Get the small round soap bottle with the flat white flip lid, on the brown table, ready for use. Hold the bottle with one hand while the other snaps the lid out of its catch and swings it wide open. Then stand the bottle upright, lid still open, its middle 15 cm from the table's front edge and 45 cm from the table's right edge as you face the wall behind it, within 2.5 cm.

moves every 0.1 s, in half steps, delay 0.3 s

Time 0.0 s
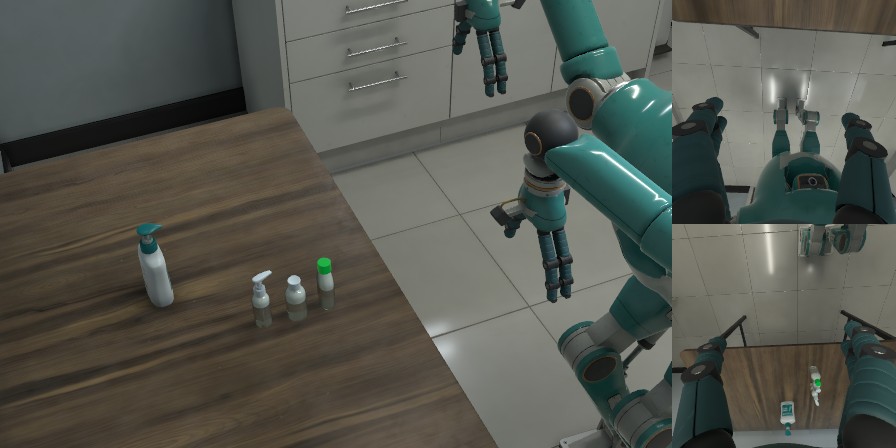C541 R554716602499600499535500406126t500425646i512574647m488574647e590684662 L566744505499600500464500593126t500575645i512426647m488426647e612698447

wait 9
Rt500501500i500499500m500499500 Lt500499500i500501500m500501500
R494502499495504496500t500509500i500491500m500491500 L496498498t500491500i500509500m500509500
R486506496490510493500t500512500i500488500m500488500 L491496496498498499500t500488500i500512500m500512500
R476512496483520488500t500511500i500489500m500489500 L481492494494496498500t500489500i500511500m500511500
R466516494475528483500t500508499i500490499m500490499 L475488492493496497500t500492500i500511500m500511500
R457518493468534478500t500506500i500489500m500489500 L472486490493496497500t500493500i500511500m500511500
R454522491467538475500t500506500i500489500m500489500 L470486489491496496500t500494500i500511500m500511500
R454522491465538474500t500506500i500488500m500488500 L471486487491494496500t500494500i500511500m500511500
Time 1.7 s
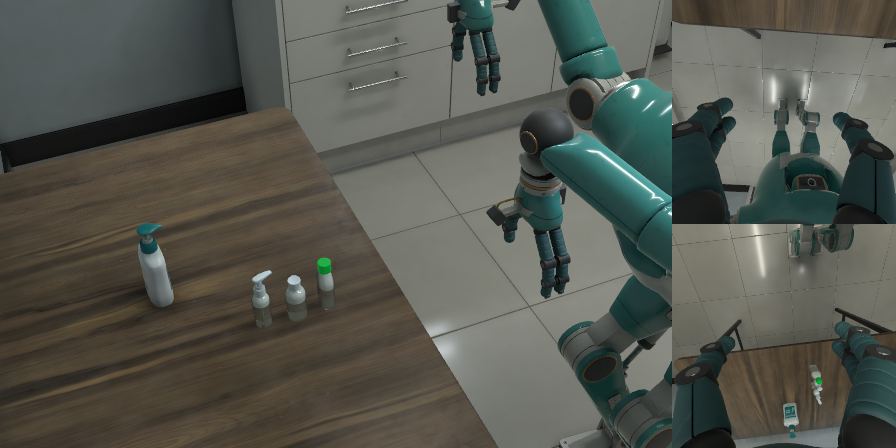C541 R551717601504600492528491404108t500437646i512562647m488562647e588686663 L564743504500600498463502593109t500564646i512438647m488438647e610697448

R454522491465538476500t500507500i500489500m500489500 L470486489493494497500t500494499i500511496m500511496
R455522489465538476500t500508500i500489500m500489500 L470486489493496497500t500493499i500511492m500511492
R455522489465538476500t500509500i500490500m500490500 L470486489491496496500t500492499i500513485m500513485
R454524491465538476500t500509500i500495500m500495500 L471486487491494496500t500491496i500512487m500512487
R456522490466538477500t500509500i500496500m500496500e450626535 L472486490493496497500t500490493i500511492m500511492
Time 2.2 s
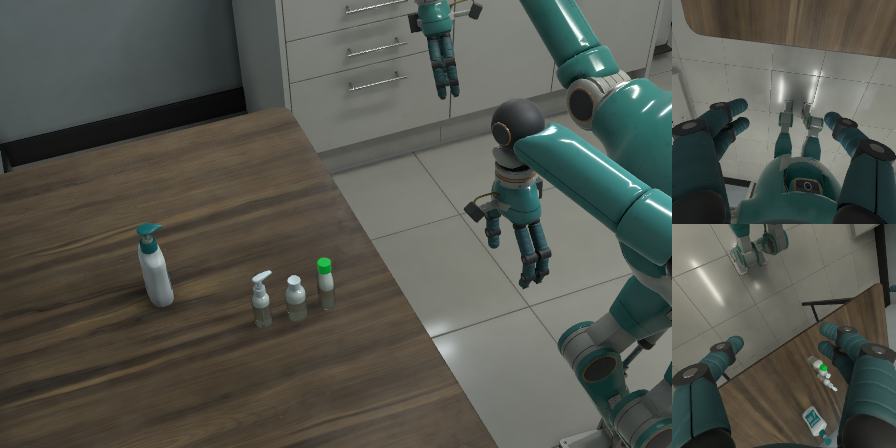C541 R540722598518589458490459409082t500446646i512545647m488545647e581697669 L556739501504600491459510591082t500554646i512455646m488455646e605696454

R464518489472532479500t500508500e451626522 L475488492494496498500t500491490i500503497m500503497
R470516494477526483500t500500499i500496500m500496500e478592517 L480492491494496498500t500488487i500504499m500504499
R475512492480522487500t500508499i500491499m500491499e504542515 L483492493494498498500t500490491
R475514493480524485500t500503500i500498500m500498500e523516518 L483492493494498498500t500492495
R475514493478524484500t500512499i500494499m500494499e525506517 L482492492494498498500t500498502
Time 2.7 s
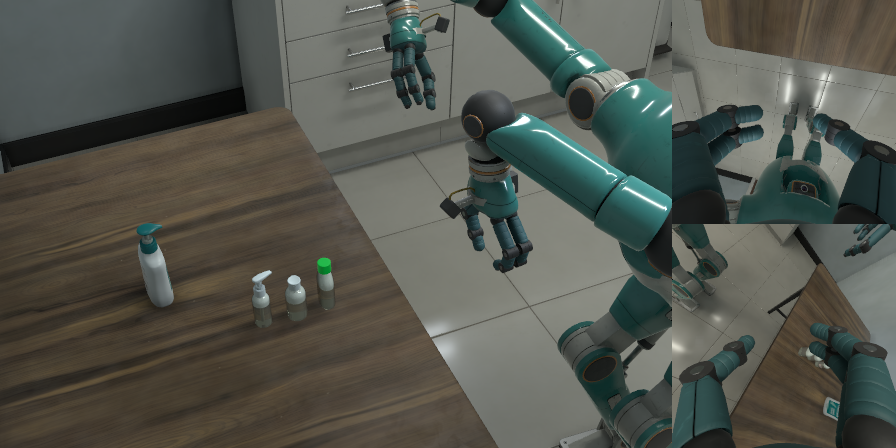C541 R528727595516567427451442435060t500459646i512536647m488536647e571723678 L548735498508598485456518588050t500539639i512472631m488472631e600695461

R475514493478522486500t500501500i500504500m500504500e525506517 L482492492494496498500i500505498m500505498
R473516493477524483500t500499500e524500515 L481490494494496498500t500500499i500501500m500501500
R467520490472530479500e528504516 L475488492494496498500t500497498e488492532
R459526489466538477500e527512518 L472488490493496497500i500498501m500498501e489484541
R457526488465540476500e523518517 L472486490493496497500e490482544
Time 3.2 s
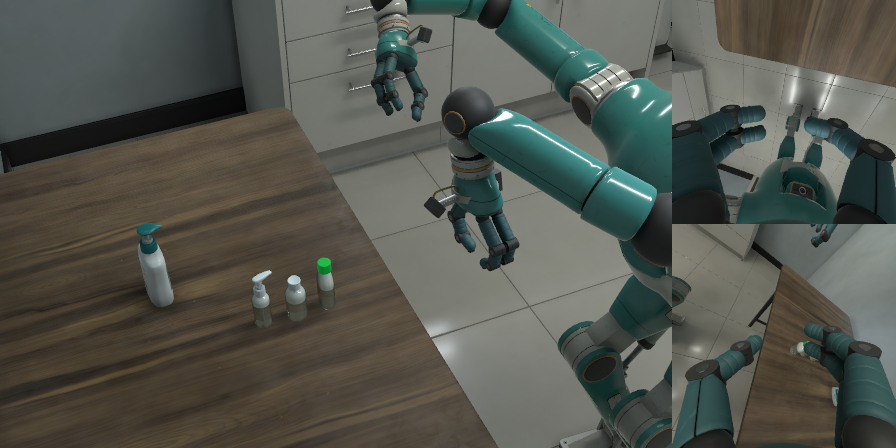C541 R521730592507549413431439460045t500468645i512530646m488530646e574729682 L544733496511597480454523586037t500530632i512475630m488475630e597694466

R457524488465538474500e519516512 L475488492493496497500e493484543
R460524487465538474500e516508509 L482492492e495490533
R458522486465538476500e511498505 L489494495497498501500e497494518
R458522486465540476500e502502501
R460520487466538477500
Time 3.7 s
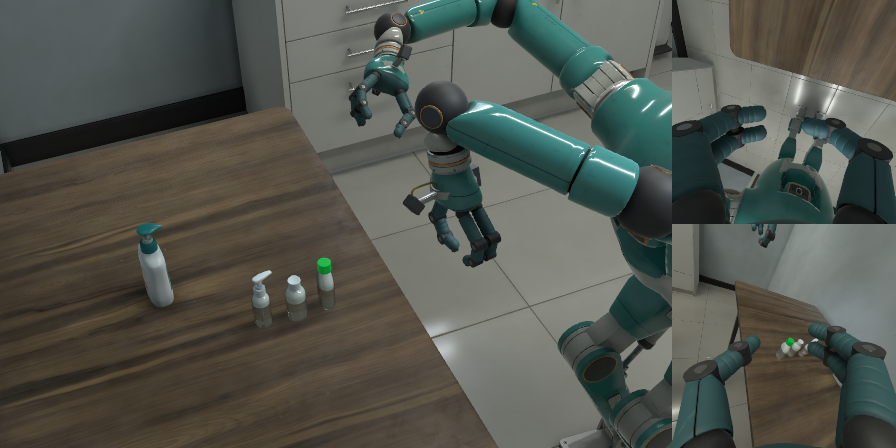C541 R510735589484522404413451503053t500465645i512535646m488535646e581732686 L537730493516595475451530582035t500527630i512475630m488475630e593691476

R464520489468534478500
R465516489472532479500
R469518480477530482500
R476520470485528485500
R480520461488526486500e468626464
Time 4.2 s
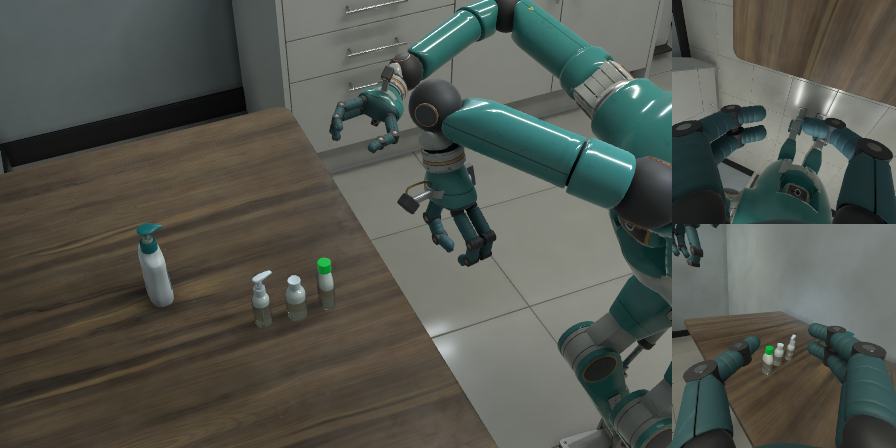C541 R498741586454499411413479545053t500464645i512535646m488535646e581737687 L535729492516595474450531581035t500527630i512475630m488475630e593690479

R481522442493528486500e452642436
R485528419502530486500e433632403
R483528403506534487500e419612374
R484532391508536486500e415590348
R483534388511536485500e422564333
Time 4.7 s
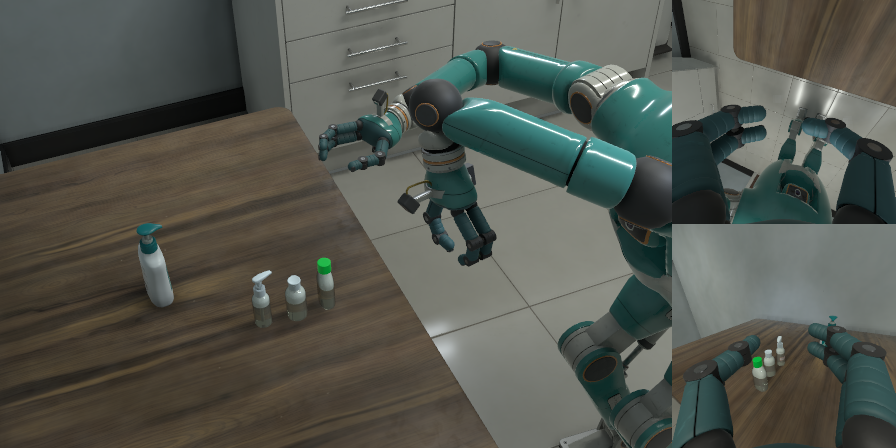C541 R491746577432496427426499568053t500464645i512535646m488535646e572767679 L535729492515595474450531581035t500527630i512475630m488475630e593690478

R479534391511536485500e435540333
R473536406509530489500
R463538425508520492500
R453540447504512495500
R450538465e494500463
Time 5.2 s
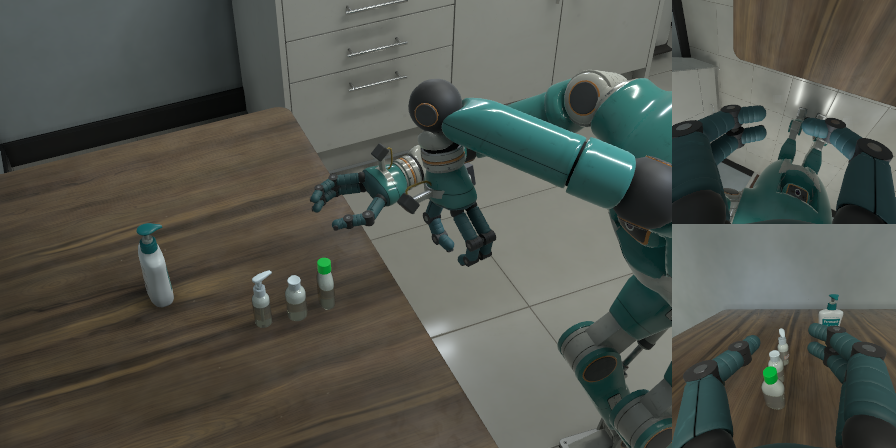C541 R485756549413510452452501588053t500464645i512535646m488535646e552789639 L535729492516595474450531581035t500527630i512475630m488475630e593690479

R455530478
R467520490
R483512495
R493504497
hold
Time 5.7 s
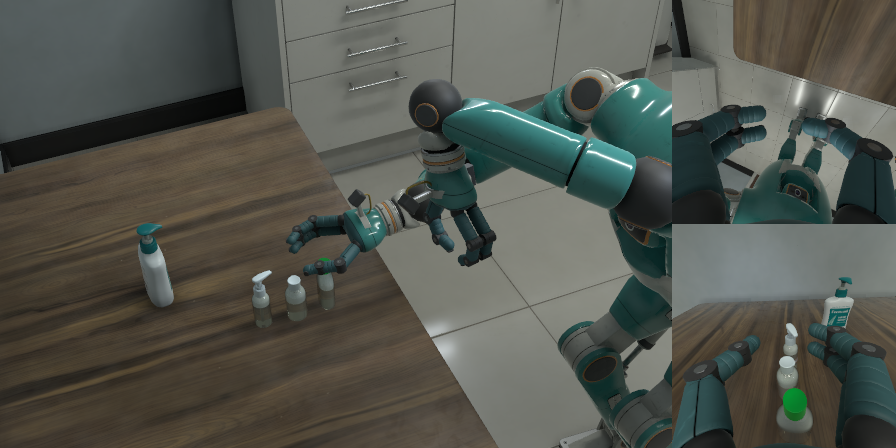C541 R474766535409515462461500592053t500464645i512535646m488535646e549791620 L535729492516595474450531581035t500527630i512475630m488475630e593690478

hold
R501514503500496500500
R499532502500492500500
R499552502500492500500
R500566500500492500500e520522519
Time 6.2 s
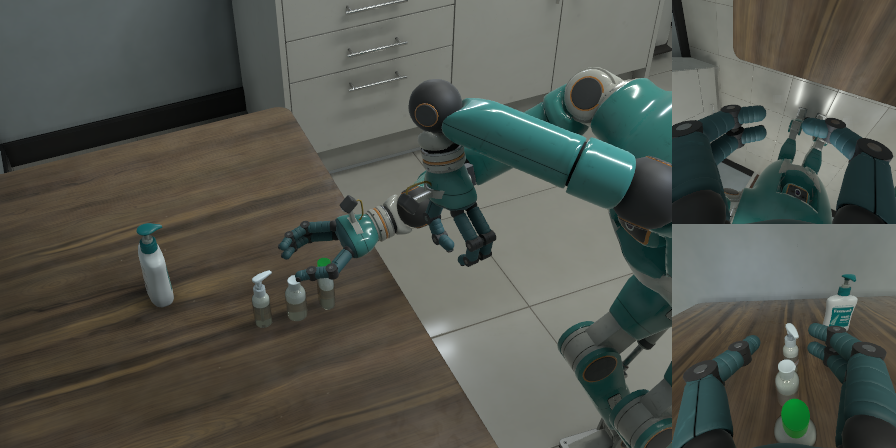C541 R471767534409515462461500592053t500464645i512535646m488535646e549791619 L535729492516595474450530581035t500527630i512475630m488475630e593690479

R500572500t500505500i500497500m500497500e522524514
R500568500t500502500i500498500m500498500e524526506
R503550499t500506499i500495499m500495499
R502530501t500499500i500499500m500499500
R499514502
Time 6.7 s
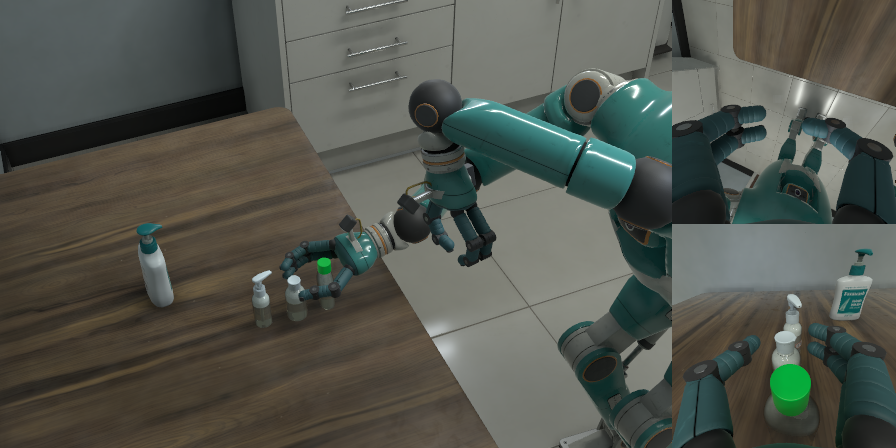C541 R471781534411515456456500590052t500465645i512534646m488534646e553796624 L535729492516595474450531581035t500527630i512475630m488475630e593690478

hold
hold
Rt500504500i500496500m500496500
Ri500495500m500495500
Rt500505500
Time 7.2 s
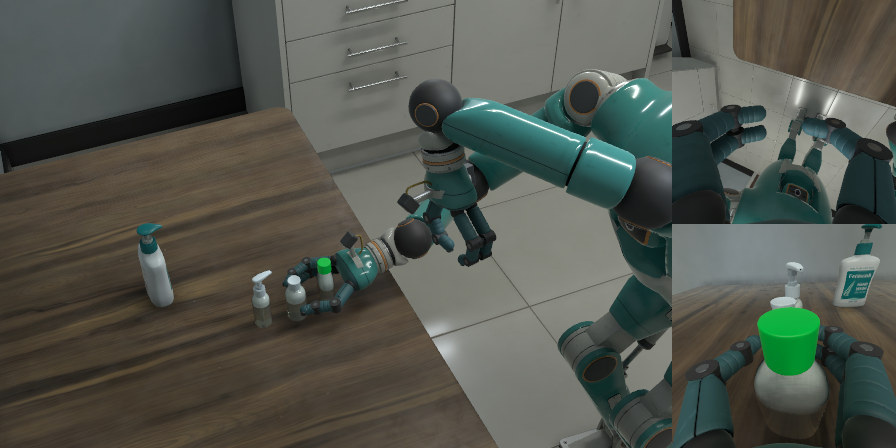C541 R471789534412515456455500590048t500467645i512532646m488532646e557800624 L535729492516595474450530581035t500527630i512475630m488475630e593690479

Rt500505500i500495500m500495500
Rt500505500i500495500m500495500
Rt500505500
Rt500499500i500499500m500495500
Rt500504499i500497499m500497499
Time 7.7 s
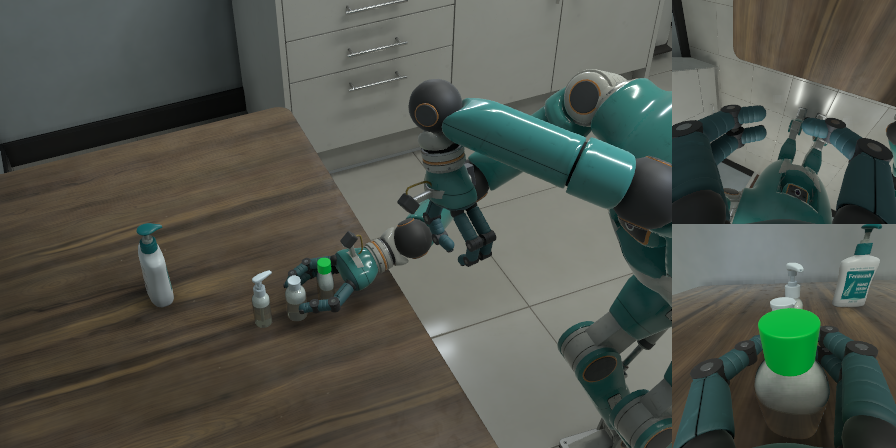C541 R471789534412515456455500590037t500473645i512526646m488526646e557800624 L535729492516595474450530581035t500527630i512475630m488475630e593690479

Rt500513496i500490497m500491497
Rt500522492i500484495m500486495
Rt500523491i500484495m500484495
Ri500483495m500483495
Rt500521492
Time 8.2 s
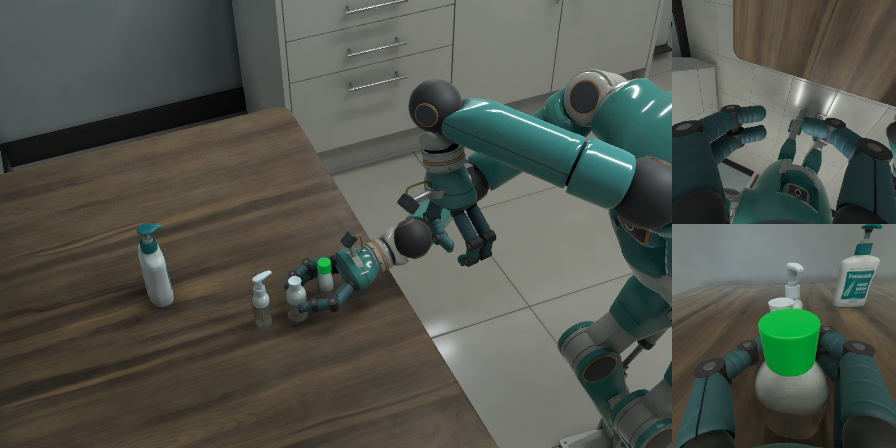C541 R471789534412515456455500590031t500475645i512524646m488523646e557800624 L535729492516595474450530581035t500527630i512475630m488475630e593690479

hold
hold
R500492500
R500480500
R500458500
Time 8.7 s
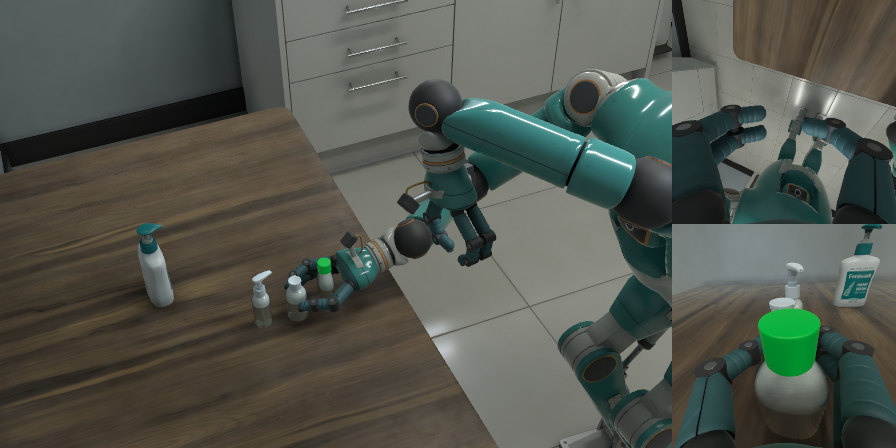C541 R471789534412515456455500590030t500476644i512524646m488523646e557800624 L535729492516595474450531581035t500527630i512475630m488475630e593690479

R500440500e474470500
R498422499e466460498
R500414500e465458496
R505412498e466458492
R514420493500498500500
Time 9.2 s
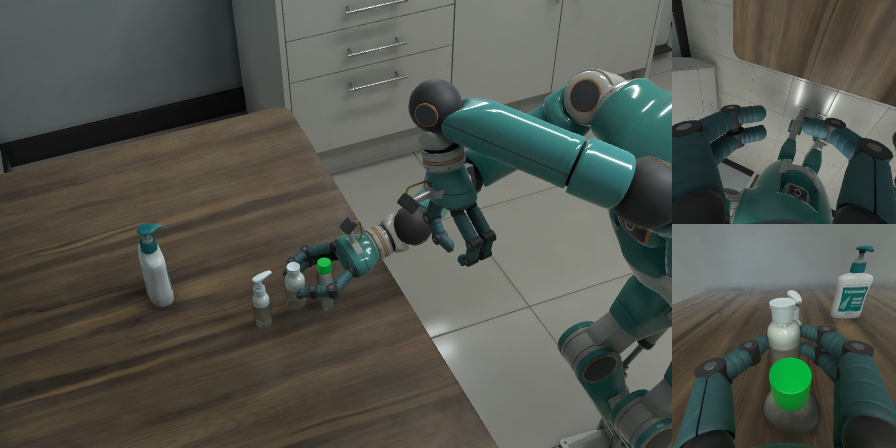C541 R471778534412515456455500590030t500476644i512524646m488523646e553796624 L535729492516595474450531581035t500527630i512475630m488475630e593690479

R532440481500494500500
R552464470500490500500
R571484461500488500500e500502485
R583494455500486500500e503508482
R586500452500486500500e506514476
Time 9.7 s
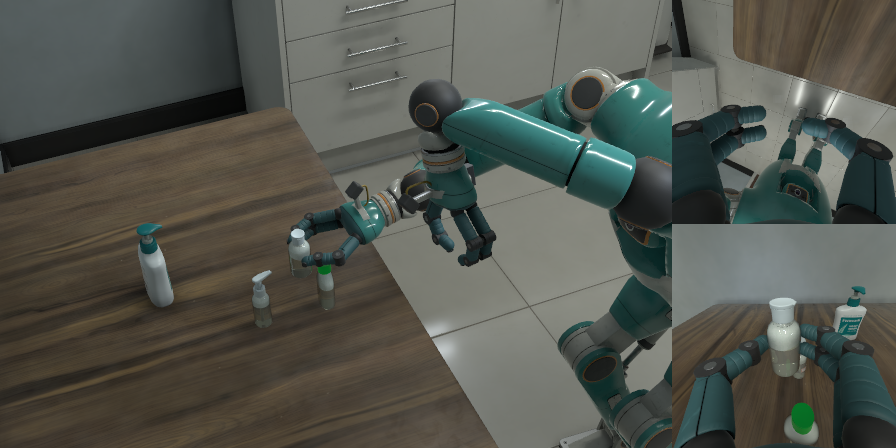C541 R475760532413515454454500589030t500476644i512524646m488523646e546787622 L535729492516595474450531581035t500527630i512475630m488475630e593690479

R584500451500486500500e508514471 L497500501
R583500453500486500500e509512469 L492506509500506500500
R586500452500484500500e508512466 L482516521500510500500
R586500452500484500500e510512463 L469526537500516500500
R583500453500486500500e508510460 L461534544500520500500
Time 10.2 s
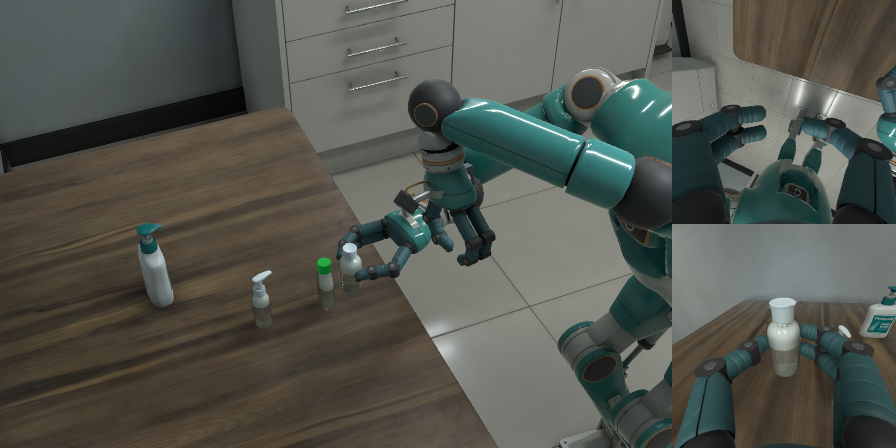C541 R498757519419515443442500581030t500476644i512524646m488523646e547789616 L535729493515595474451530581035t500527630i512475630m488475630e593691479

R583498455500486500500e509508458 L469540537500518500500
R575500458500486500500e510508461 L481540520500512500500
R555500467500490500500e508504471 L492538508
R537500479500492500500 L498538499
R517498490 L502530496
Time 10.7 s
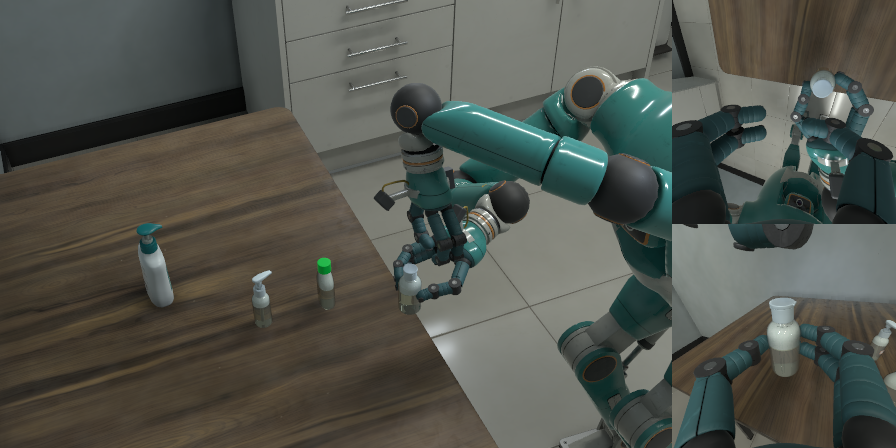C541 R521757506428515432432500573030t500476644i512524646m488523646e550792605 L527738501512595472463531588035t500527630i512475630m488475630e588695486

L501520498
R500500500 L500508500
L500502500
hold
hold
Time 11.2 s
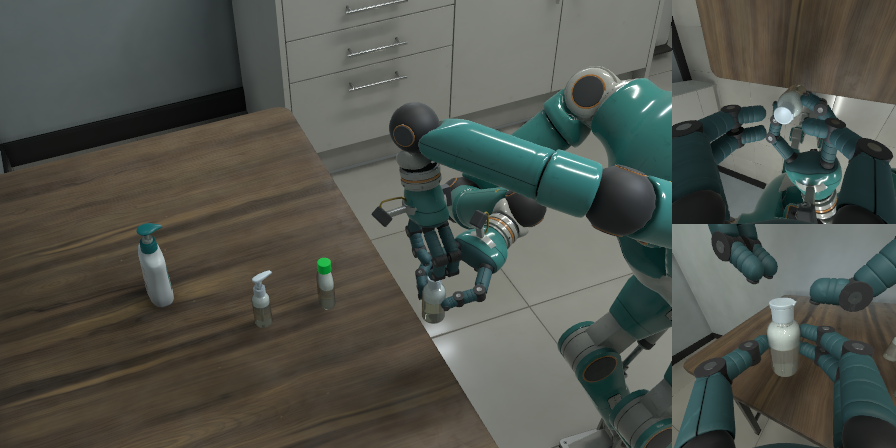C541 R528758502431515429428500570030t500476644i512524646m488523646e551793601 L527745502511595472464531588035t500527630i512475630m488475630e586698484

L500504496500498500500
L501506494498494499500
Rt500520493m500482494 L501510492498490499500
L502510490500490500500
L504510486500492500500
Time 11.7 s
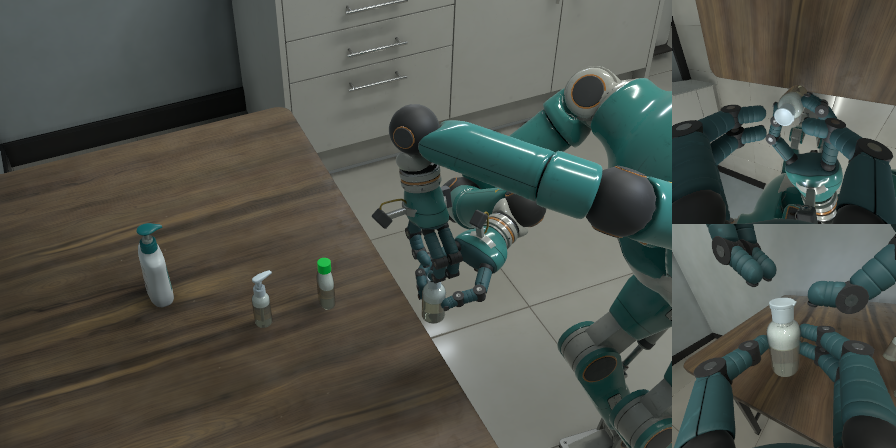C541 R528758502431515429428500570030t500476644i512524646m488523646e551793601 L527746501512595472463531588035t500527630i512475630m488475630e586698484

L506506487
L505500489500498500500
L504494491
L502490494
L502486496
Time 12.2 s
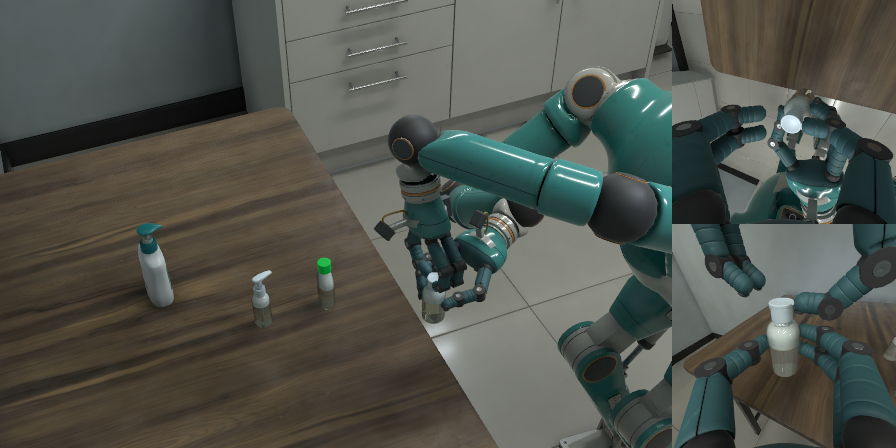C541 R528758502431515429428500570030t500476645i512523646m488523646e551793601 L528748498514595472458531585035t500527630i512475630m488475630e587699482

L501484498t500498499
L501484498
L501482498
L501480498t500495497
L500478500t500493496
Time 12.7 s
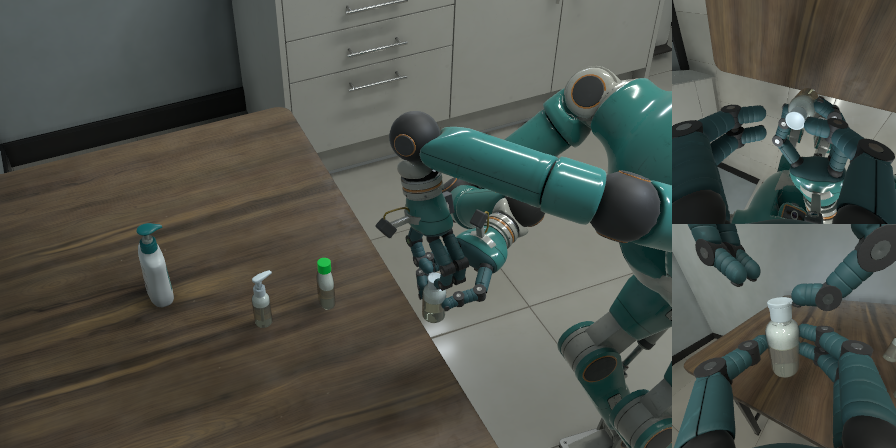C541 R529757502431515429428499569030t500476645i512522646m488523646e551793601 L528745497514595472458531585037t500529631i512475630m488475630e587698481

L500476500t500492495
L500476500t500491493
L500478500t500490492
Lt500497498
Lt500502502
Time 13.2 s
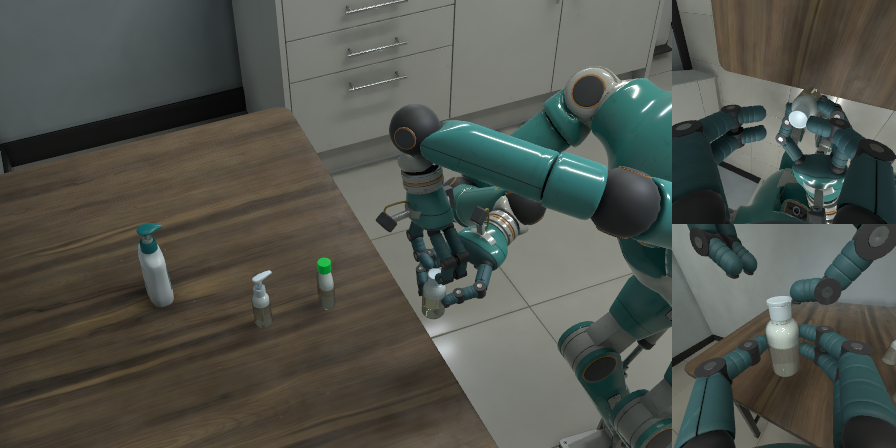C541 R528756502431514429428499569030t500476645i512522646m488523646e551792600 L529742497515595471458532585039t500531633i512475630m488475630e587697482

Lt500503503
hold
hold
hold
L495506507493498495500t500501500
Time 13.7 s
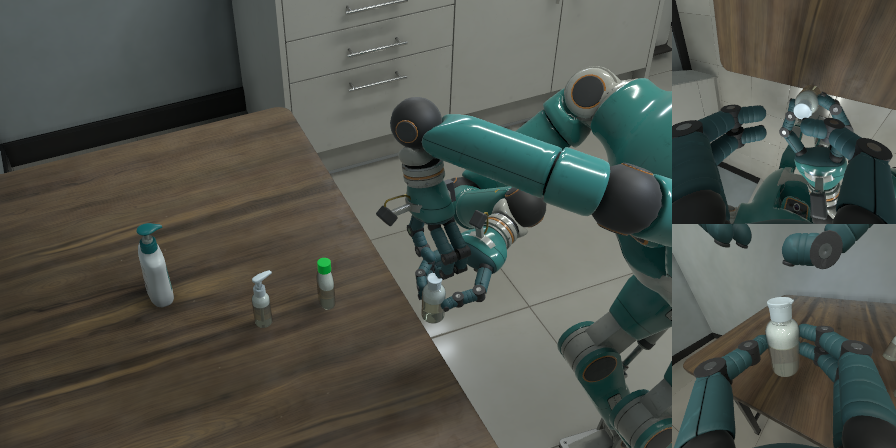C541 R528758502431515429428500570030t500476645i512522646m488523646e551793601 L529739497514595472457531585033t500525629i512475630m488475630e588696483

L491512511487496490500
L489518515485496489500e475518559
L491520511487496490500e483516556
L496520505492498494500
L500522500
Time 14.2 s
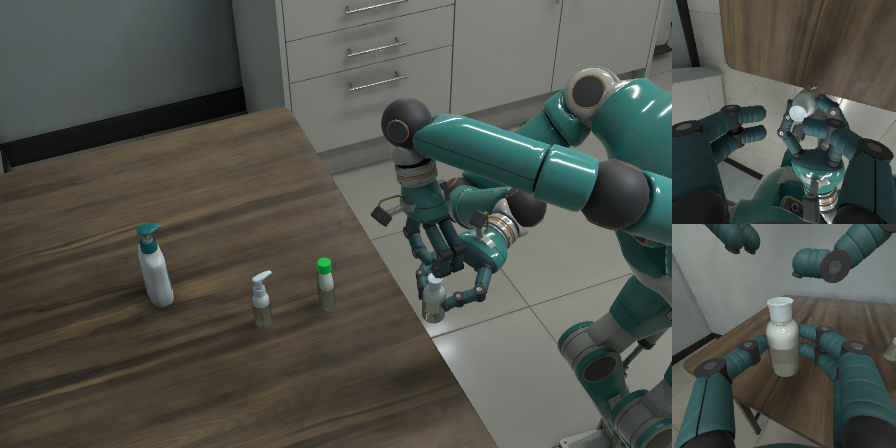C541 R528758502431515429428500570030t500476645i512522646m488523646e551793601 L527741498519592467457538582034t500526629i512475630m488475630e585698488

L503518493
L507510490500500500500
L507500490
L504496491
L502492494
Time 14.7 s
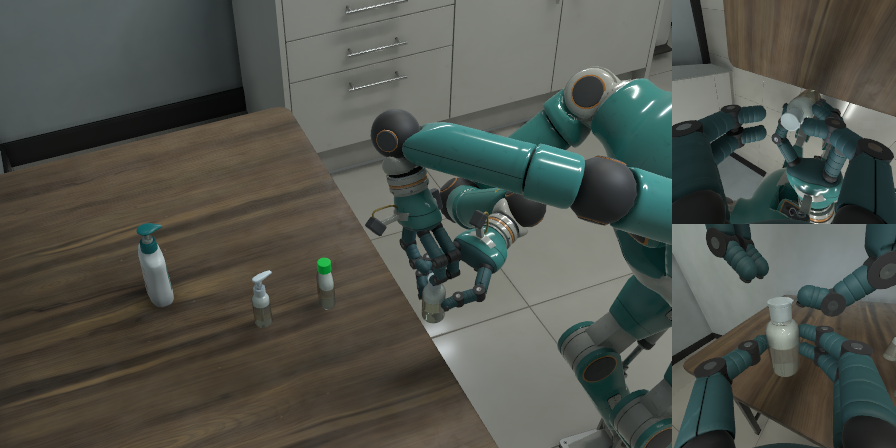C541 R528758502431515429428500570030t500476645i512522646m488523646e551793601 L527746498523590462458544579034t500527629i512475630m488475630e583701493

L502490496
L501488498t500498500
L501490498t500496499
L501492498
Lt500494497
